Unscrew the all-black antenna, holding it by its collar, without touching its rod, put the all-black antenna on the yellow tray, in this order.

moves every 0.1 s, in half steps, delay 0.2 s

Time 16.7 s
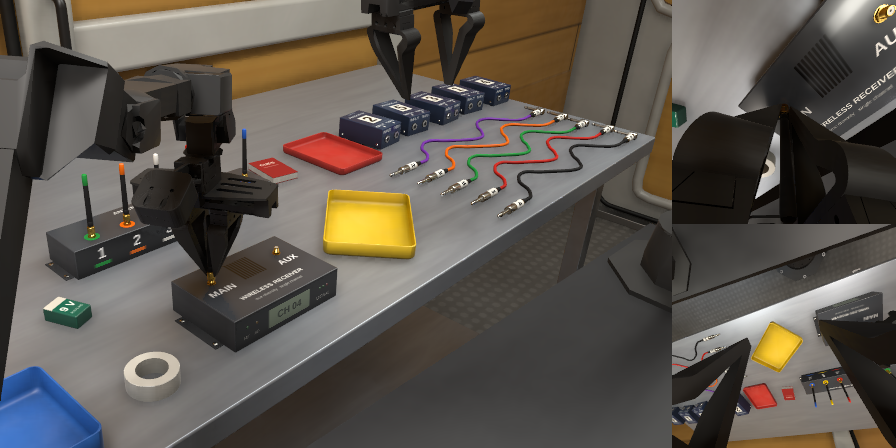C527 R525550423502600500428502431066 L470602413491600497596508472008

hold
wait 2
L498482504
L498484504503524499500
L498484504499568497500
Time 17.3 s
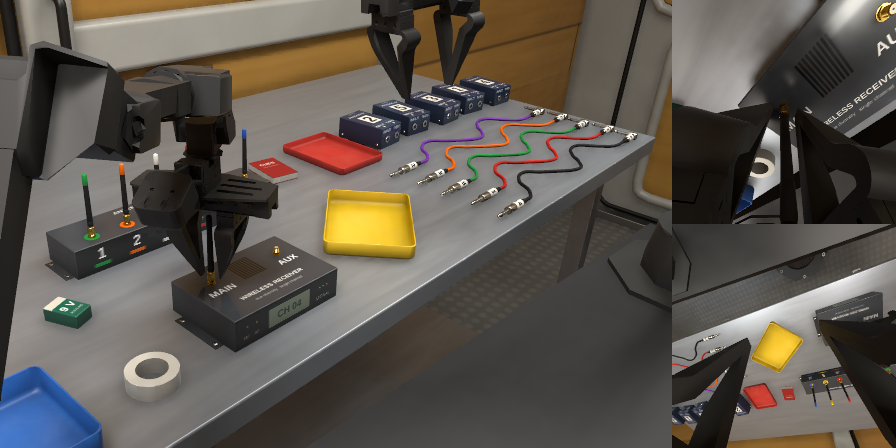C527 R525550423502600500428502431066 L470602413491600496596508473022

L498482504494610498500
L498482504493634497500
L498482504491640496500
L500482504491644496500
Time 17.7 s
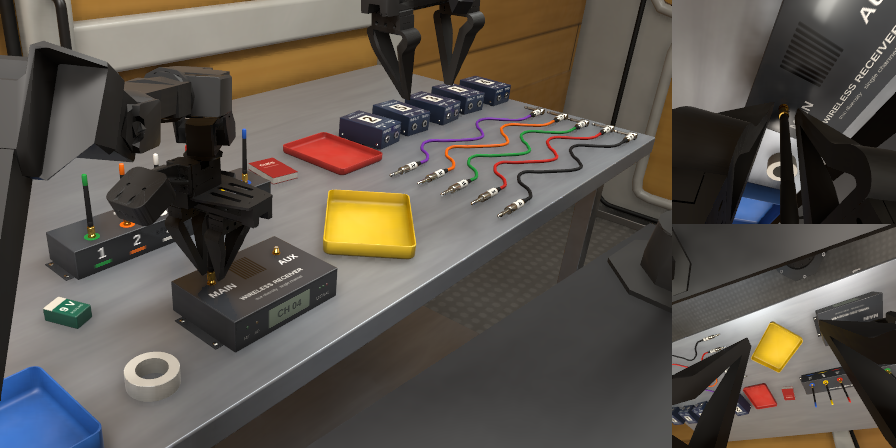C527 R525550423502600500428502431066 L470603413491600497583506445022

L500482504491644496500
L500482504491644496500
L500482504491642496500
L500482504491642496500
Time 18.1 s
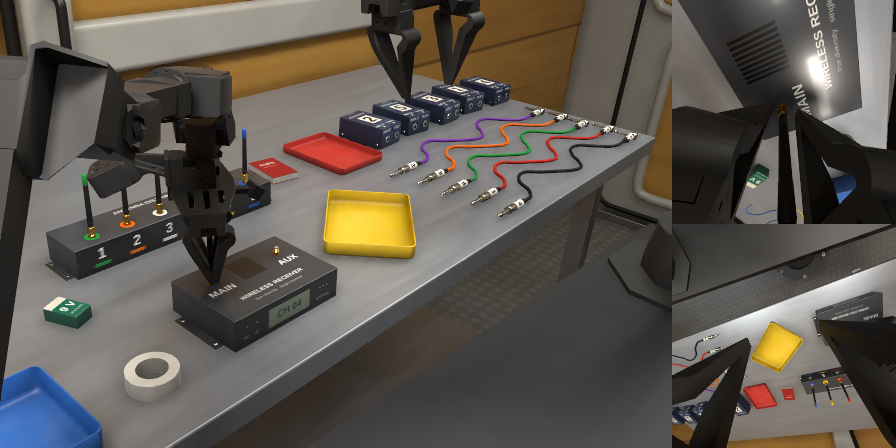C527 R525550423502600500428502431066 L470603413491600496506497400022

L500482504491644496500
L500482504492644494500
L500482504492644494500
L499482506492644494500
